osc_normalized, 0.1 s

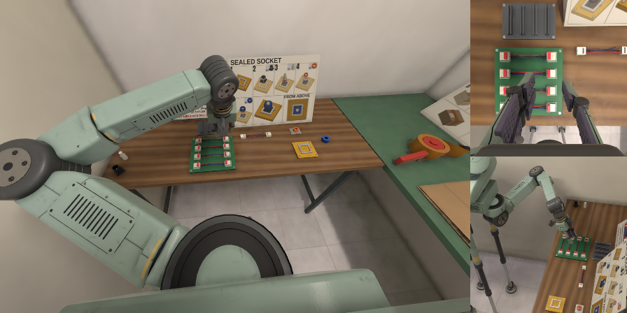R 665 -4 927, 36 0 -93, 0 -100 0, 40. Base. Camera 230 -7 1325, 60 -6 -79, -9 -100 0

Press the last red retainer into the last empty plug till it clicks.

[-0.004, -0.001, 0.001, -0.003, -0.004, -0.001, 0.33, 0.000, 0.000, 0.000]
